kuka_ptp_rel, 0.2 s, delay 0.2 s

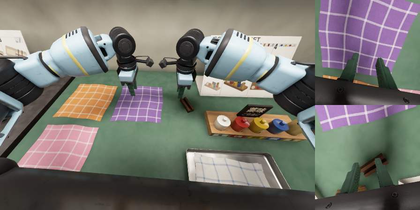R joints 119 19 -84 84 87 -96 -26, 556 -74 106, 0 -1 -100, 100 1 0, 31. L joints 117 29 -82 89 88 -97 -30, 559 142 106, -1 0 -100, -100 -1 1, 36. Torso joints 361. Base. Head 4 52. Camera 205 5 455, 61 4 -79, 7 -100 0

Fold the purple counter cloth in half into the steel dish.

R: PTP_REL {A1 -0.51, A2 -6.25, A3 -0.20, A4 -7.11, A5 -1.13, A6 0.69, A7 -0.91}
R: GRIP(36.3)
L: PTP_REL {A1 -1.15, A2 2.95, A3 0.18, A4 -0.55, A5 -0.87, A6 0.71, A7 -3.59}
